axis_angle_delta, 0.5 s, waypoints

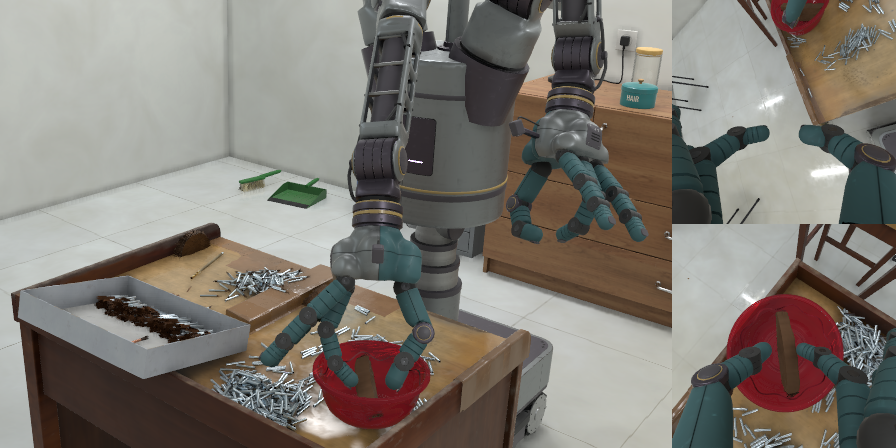R 865 415 68, 43 32 -85, 59 -81 0, 42, tips 0 -36 232, 37 163 207, 0 34 234, -37 164 207. L 522 536 225, 50 18 -85, -33 -86 -38, 45, tips 0 38 208, 37 -164 207, 0 -35 211, -37 -164 207. Camera 1824 1073 757, -74 -57 -35, -62 78 3

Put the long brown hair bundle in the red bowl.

right position: -1.2 -0.9 4.2; gripper: 5.2; thumb: 0.0 -0.8 0.0; index: 0.0 0.1 -0.1; middle: 0.0 0.8 0.0; ring: 0.0 0.0 0.0
left position: 0.0 0.0 0.0; gripper: 4.5; thumb: 0.0 0.1 0.0; index: 0.0 0.0 0.0; middle: 0.0 0.0 0.0; ring: 0.0 0.0 0.0
